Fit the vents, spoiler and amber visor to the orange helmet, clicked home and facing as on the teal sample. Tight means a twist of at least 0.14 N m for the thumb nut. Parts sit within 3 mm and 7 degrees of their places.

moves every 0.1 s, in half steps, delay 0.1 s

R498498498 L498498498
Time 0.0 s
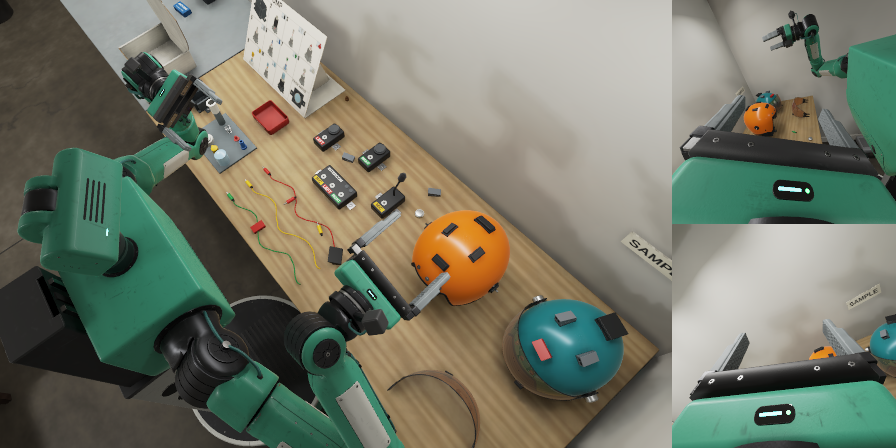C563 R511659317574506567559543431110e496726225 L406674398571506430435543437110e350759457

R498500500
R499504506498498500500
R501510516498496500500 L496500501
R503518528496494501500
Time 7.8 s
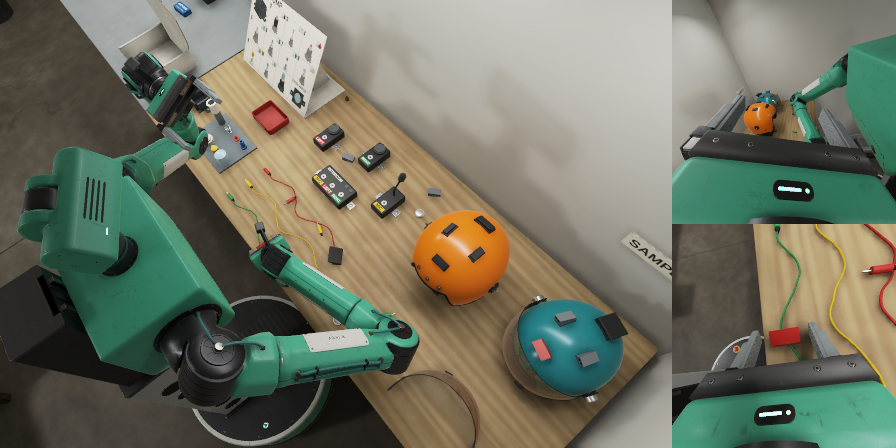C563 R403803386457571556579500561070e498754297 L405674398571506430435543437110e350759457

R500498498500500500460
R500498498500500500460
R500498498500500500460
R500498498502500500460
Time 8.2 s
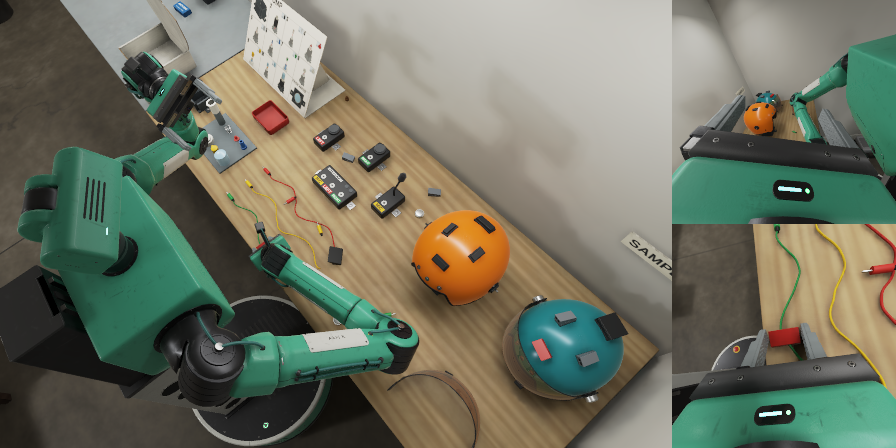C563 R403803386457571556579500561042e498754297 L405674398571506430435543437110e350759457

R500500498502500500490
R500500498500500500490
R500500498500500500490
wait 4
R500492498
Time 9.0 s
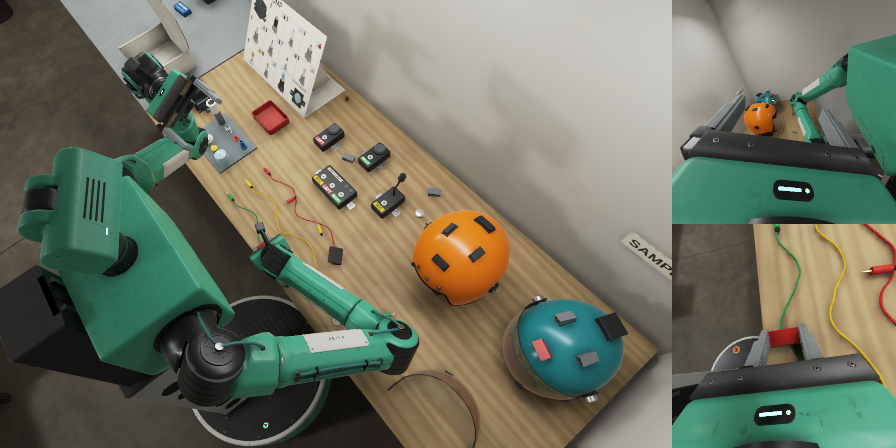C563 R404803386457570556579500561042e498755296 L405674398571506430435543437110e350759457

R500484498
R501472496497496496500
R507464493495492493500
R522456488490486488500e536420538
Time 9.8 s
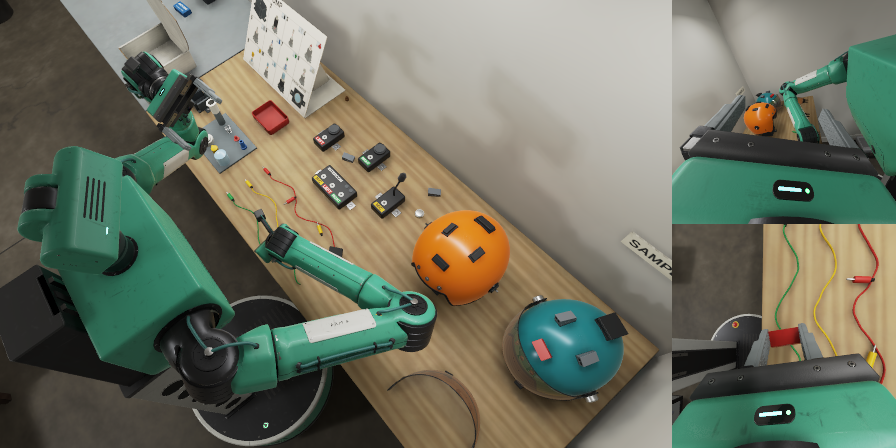C563 R414789381459582539567498574042e507731304 L405674398571506430435543437110e350759457

R595446462485470485500
R597446464488472488500
R599446463490474490500
R599446463490474492500
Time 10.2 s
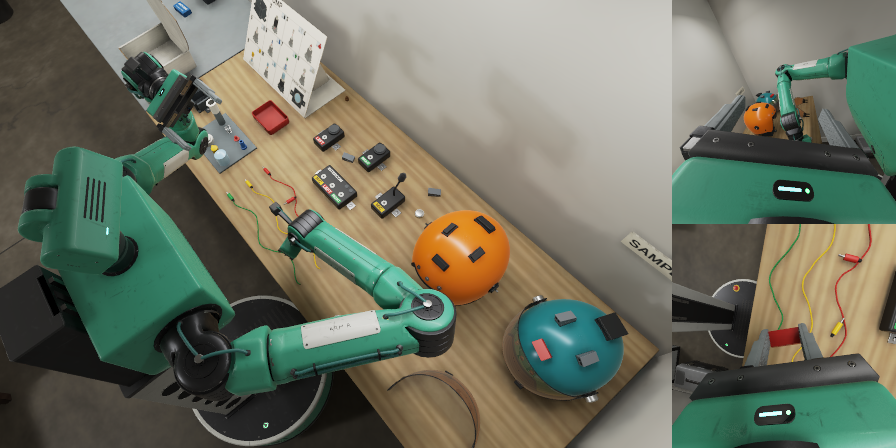C563 R433778374461590522549500587042e514706297 L405674398571506430435543437110e350759457

R599448463491474494500
R601448465493474493500
R601448465493474493500e501466441
R599448465495476495500e498466445
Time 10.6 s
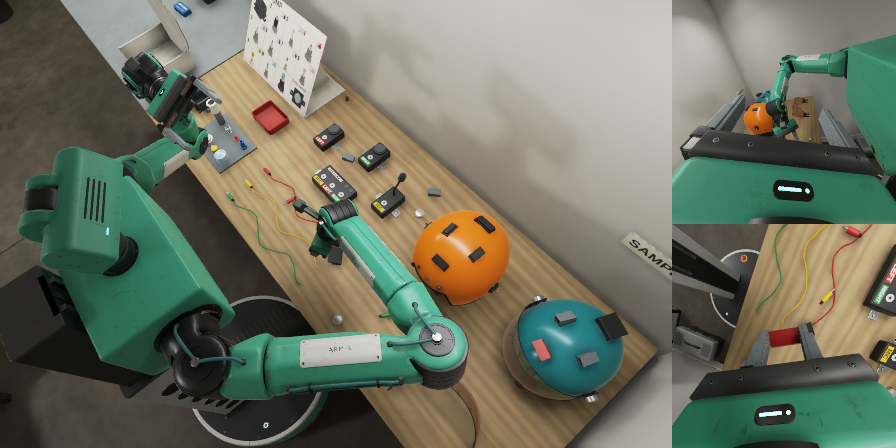C563 R455767366463592510532503595042e516697282 L405674398571506430435543437110e350759457

R599448465495476495500
R599450465495474495500
R601450465495472495500
R601450465497472494500
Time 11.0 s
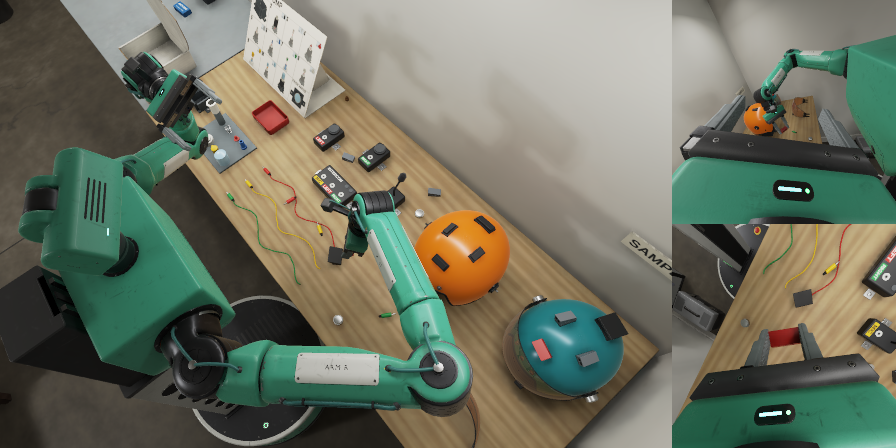C563 R476756359465594500514505599042e515691271 L405674398571506430435543437110e350759458

R601450465499472494500
R599452465499470494500e495478483
R601452465499466494500
R601452465501464494500
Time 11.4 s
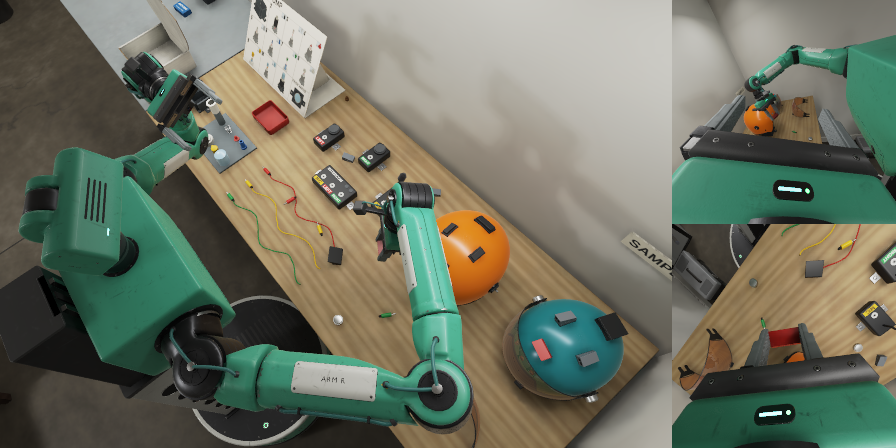C563 R497746352470595493493506600042e514687264 L406674398571506430435543437110e350759458

R599452465503460495500
R597456464505456495500
R589460465507454493500
R572468470507454493500e497488494
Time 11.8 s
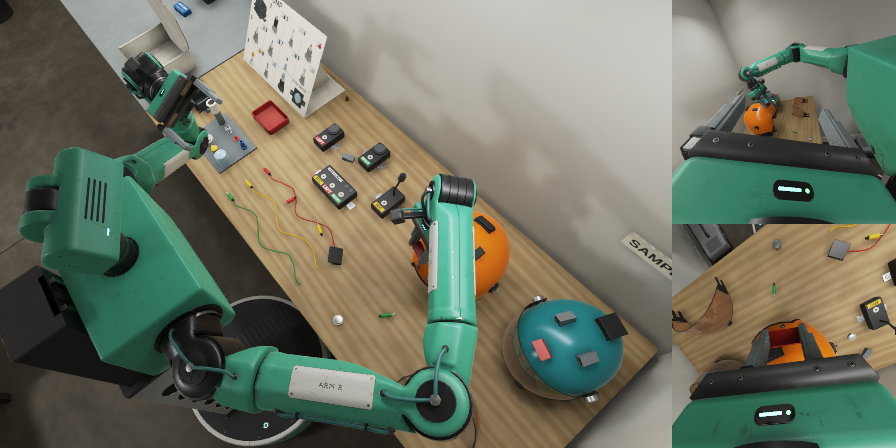C563 R518736344476596487463503593042e513685261 L406674398571506430435543437110e350759458

R555476478507460495500
R536486485507470495500
R519492490506480497500
R507496495502490498500
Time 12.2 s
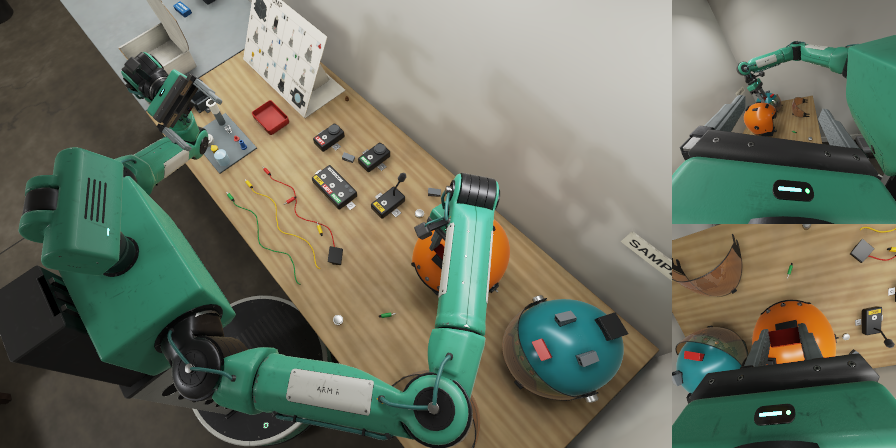C563 R529732340483598487440500580042e512683259 L406674398571506430435543437110e350759458

hold
hold
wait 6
R496498499
hold
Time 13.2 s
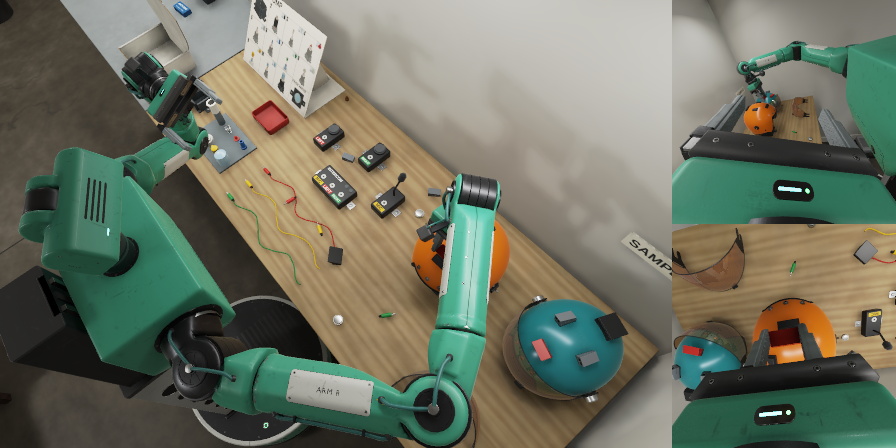C563 R529732340484598487438500579042e512683258 L406674398571506430435543437110e350759458

R496498501
hold
hold
R495502497
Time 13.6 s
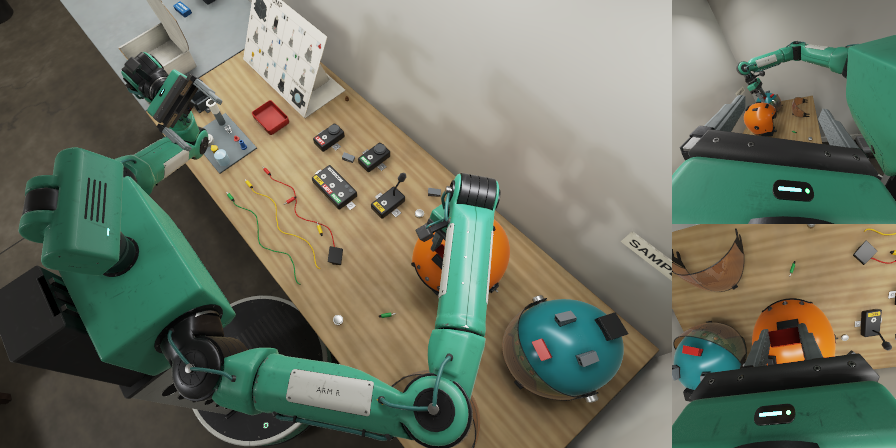C563 R529732340484598487438500579042e512683258 L406674398571506430435543437110e350759458

R491510496
R487520494502500500500
R483528495
R485530495
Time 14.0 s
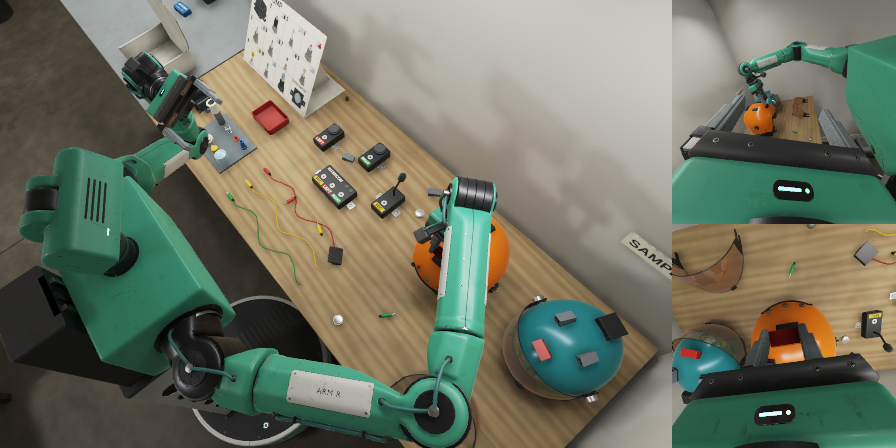C563 R528734340484598487438500579042e512684257 L406674398571506430435543437110e350759458

R487528494
R491522498502500500500
R496518501
R503514504
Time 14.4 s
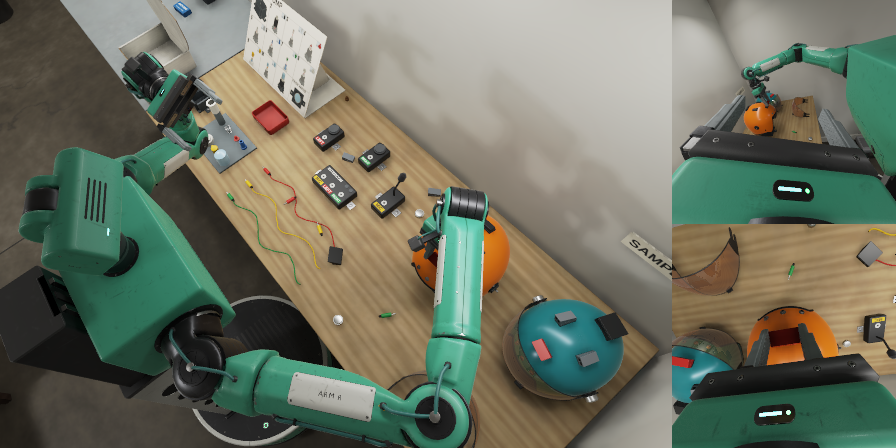C563 R525740339484598488438500579042e512687255 L406674398571507430435543437110e350759458

R505512503
R503508504
R500506502
hold
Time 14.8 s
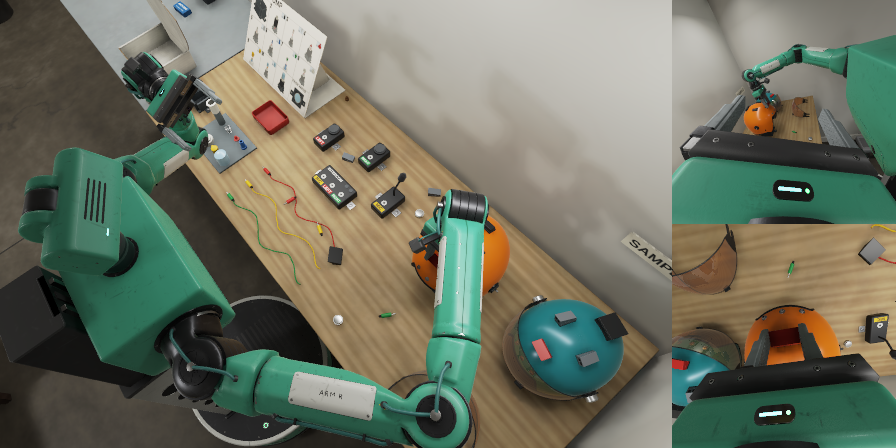C563 R526743340484598488439499579042e512688256 L405674398571506430435543437110e350759458

hold
R500508502
R500512500
R502520502
R505530503
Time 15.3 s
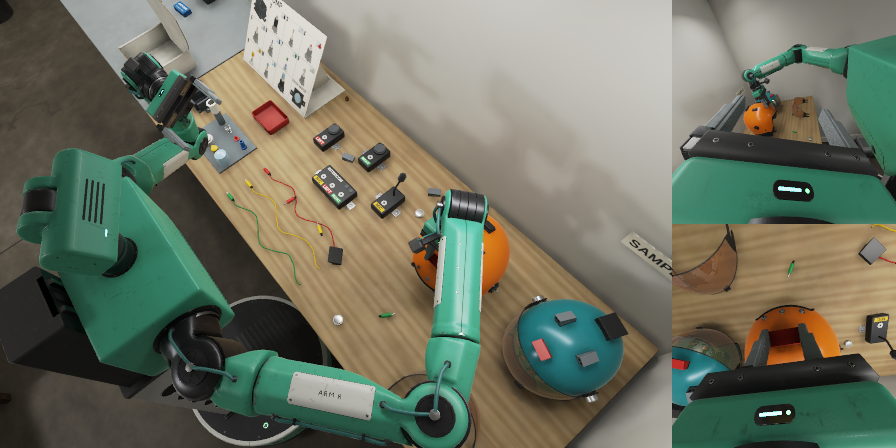C563 R526743340484598488438500579042e512688256 L405674398571506430435543437110e350759457

R505536505e504508511
R505542505e504510509
R507544505e503514507
R505542505e500512500
